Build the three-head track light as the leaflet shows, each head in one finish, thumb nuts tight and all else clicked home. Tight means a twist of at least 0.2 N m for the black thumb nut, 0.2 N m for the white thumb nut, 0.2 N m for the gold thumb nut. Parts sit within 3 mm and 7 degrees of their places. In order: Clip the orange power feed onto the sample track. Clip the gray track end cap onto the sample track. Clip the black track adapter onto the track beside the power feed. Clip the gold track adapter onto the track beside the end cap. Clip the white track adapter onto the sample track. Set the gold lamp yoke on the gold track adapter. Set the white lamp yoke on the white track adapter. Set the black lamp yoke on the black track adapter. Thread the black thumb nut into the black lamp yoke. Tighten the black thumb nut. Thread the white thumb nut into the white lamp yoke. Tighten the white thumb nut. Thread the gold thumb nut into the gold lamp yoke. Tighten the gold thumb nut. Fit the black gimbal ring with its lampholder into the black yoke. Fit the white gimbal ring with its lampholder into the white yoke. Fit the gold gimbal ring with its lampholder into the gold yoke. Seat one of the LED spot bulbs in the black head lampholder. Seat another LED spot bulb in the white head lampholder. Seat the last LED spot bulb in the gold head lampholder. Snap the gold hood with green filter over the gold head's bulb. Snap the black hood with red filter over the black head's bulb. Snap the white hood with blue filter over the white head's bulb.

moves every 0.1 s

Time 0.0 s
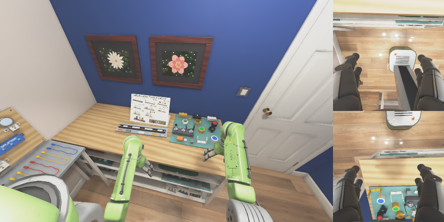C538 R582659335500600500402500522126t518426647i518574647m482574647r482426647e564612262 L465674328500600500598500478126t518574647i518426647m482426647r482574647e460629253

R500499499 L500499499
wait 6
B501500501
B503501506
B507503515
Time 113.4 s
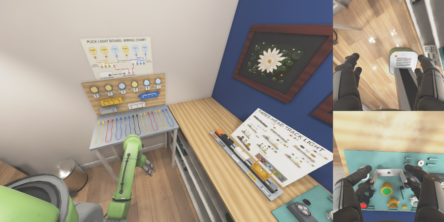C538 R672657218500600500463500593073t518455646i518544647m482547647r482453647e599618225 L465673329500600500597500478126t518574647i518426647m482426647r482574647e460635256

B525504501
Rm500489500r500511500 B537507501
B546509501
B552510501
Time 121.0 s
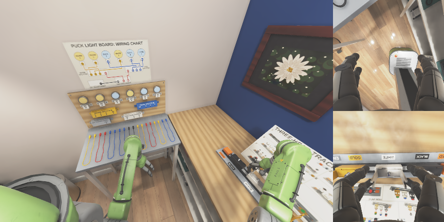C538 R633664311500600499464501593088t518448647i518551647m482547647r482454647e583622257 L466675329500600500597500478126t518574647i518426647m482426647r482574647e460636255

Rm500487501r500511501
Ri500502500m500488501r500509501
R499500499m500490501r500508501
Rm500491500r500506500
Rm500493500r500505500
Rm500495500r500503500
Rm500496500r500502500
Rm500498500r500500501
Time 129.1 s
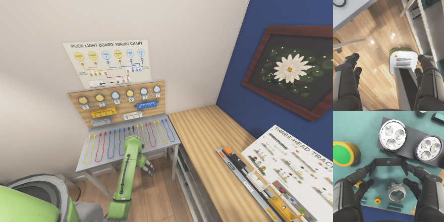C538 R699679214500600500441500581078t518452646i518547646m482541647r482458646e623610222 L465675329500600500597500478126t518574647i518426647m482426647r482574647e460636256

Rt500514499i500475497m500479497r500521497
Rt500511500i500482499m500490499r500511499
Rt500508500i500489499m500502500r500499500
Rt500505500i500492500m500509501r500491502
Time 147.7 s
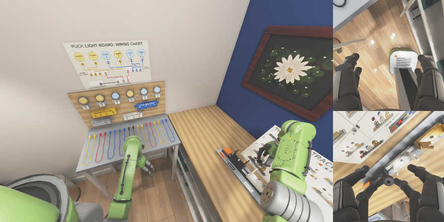C538 R638649329500600499468499405086t518449647i518551646m482519648r482481647e591601269 L465675328500600500597500478126t518574647i518426647m482426647r482574647e460638256

R470508542501495500500
R475512533501496500500
R483517522501497500500
R491523512501498500500
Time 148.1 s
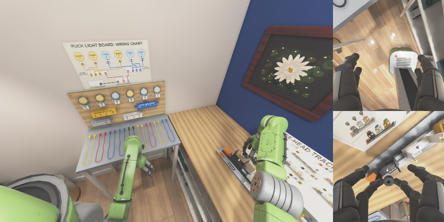C538 R630656341499600499474499404086t518449647i518551646m482519648r482481647e588603277 L466675328500600500597500478126t518574647i518426647m482426647r482574647e460638255

R496528505
R498526500501499500500
R499519499
R500510499
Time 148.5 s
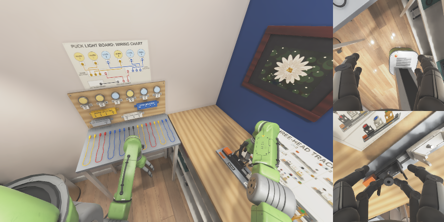C538 R629666342499600500475499403086t518449647i518551646m482519648r482481647e588608278 L465675328500600500597500478126t518574647i518426647m482426647r482574647e460638255

hold
hold
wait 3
R499499498
hold
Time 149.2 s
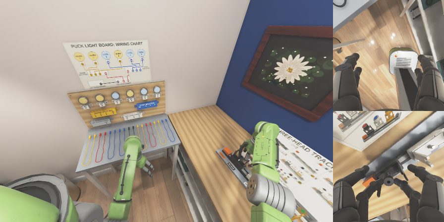C538 R629666342499600500475500403086t518449647i518551646m482519648r482481647e588609277 L465675328500600500597500478126t518574647i518426647m482426647r482574647e460638255

hold
R500499499
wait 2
R500502499500500499500
R500504499
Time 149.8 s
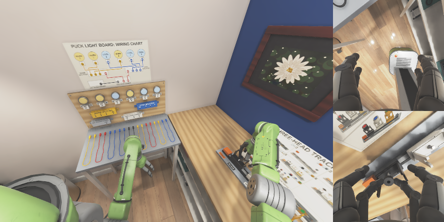C538 R629666342500600500475500403086t518449647i518551646m482519648r482481647e588609277 L465675328500600500597500478126t518574647i518426647m482426647r482574647e460638255

R499505499
R499505499
R500506499
R500506499
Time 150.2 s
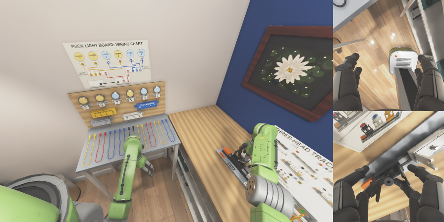C538 R629669342500600500475500403086t518449647i518551646m482519648r482481647e587610277 L465675328500600500597500478126t518574647i518426647m482426647r482574647e460638255

R499504499
hold
R499499499
hold
hold
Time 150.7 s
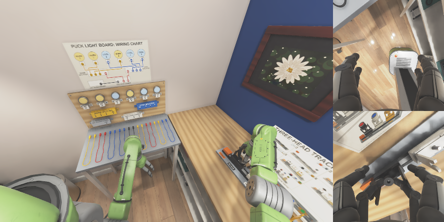C538 R629670342500600500475500403086t518449647i518551646m482519648r482481647e587611277 L465675328500600500597500478126t518574647i518426647m482426647r482574647e460638255

R499502499
R499504499
R500503499
R499500499500504500500
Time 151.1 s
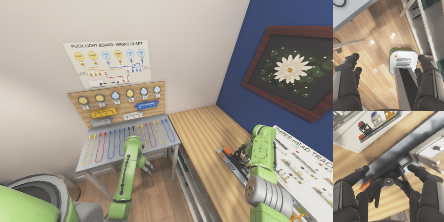C538 R629672342500600500474500403086t518449647i518551646m482519648r482482647e587611277 L465675328500600500597500478126t518574647i518426647m482426647r482574647e460638255

R498500496500521500500
R496500494500540500500
R495500493500550500500
R494500493500552500500
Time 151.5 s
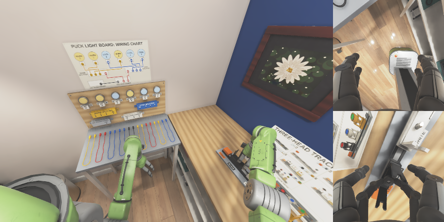C538 R628672340500600500426500433086t518449647i518551646m482519647r482482647e586614276 L465675328500600500597500478126t518574647i518426647m482426647r482574647e460638256

R493500495500552500500
R492500496499552500500
R492500498499551500500
R492500499500551500500
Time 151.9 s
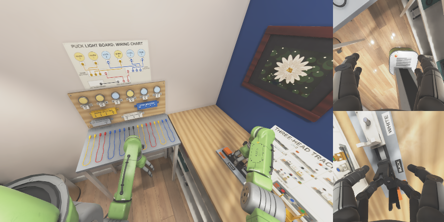C538 R625672339500600499400500502086t518449647i518551646m482519647r482481647e585619275 L465675328500600500597500478126t518574647i518426647m482426647r482574647e460638256

R492500501500552500500
R492500501500548501500
R495499501500531501500
hold
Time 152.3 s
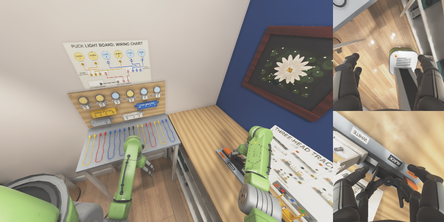C538 R623672340499600500416500554086t518449647i518551646m482519647r482481647e584621275 L465675328500600500597500478126t518574647i518426647m482426647r482574647e460638255

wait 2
Rm500503500r500497500
Rm500503499r500497499
hold
Rm500504500r500497500
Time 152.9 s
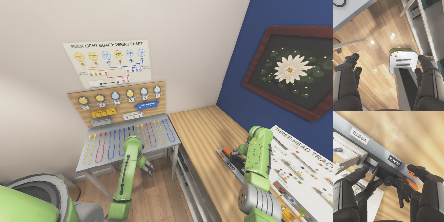C538 R623672340499600499416500554086t518449647i518551646m482521647r482479647e584621275 L465675328500600500597500478126t518574647i518426647m482426647r482574647e460638255

Rm500505500r500495500
hold
Rm500504500r500496500
Rm500504500r500496500
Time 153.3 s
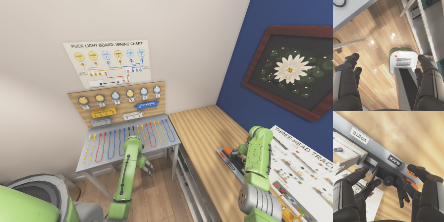C538 R623672340499600499416500554086t518449647i518551646m482526647r482474647e584621275 L465675328500600500597500478126t518574647i518426647m482426647r482574647e460638255

Rm500504500r500496500
Rm500504500r500496500
hold
hold
R499491499
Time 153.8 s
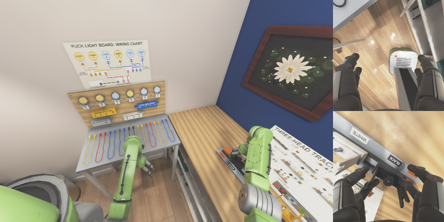C538 R623672340499600499416500554086t518449647i518551646m482531647r482469647e584621275 L465675328500600500597500478126t518574647i518426647m482426647r482574647e460638255

R499484499
R499487499
hold
R500498499
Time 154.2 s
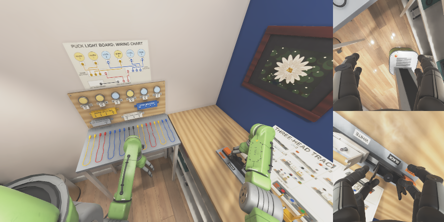C538 R623667340499600500416500554086t518449647i518551646m482531647r482469647e584620275 L465675328500600500597500478126t518574647i518426647m482426647r482574647e460638255

R500499499
Rm500490500r500510500
Rm500489501r500511501
Rm500489501r500511501
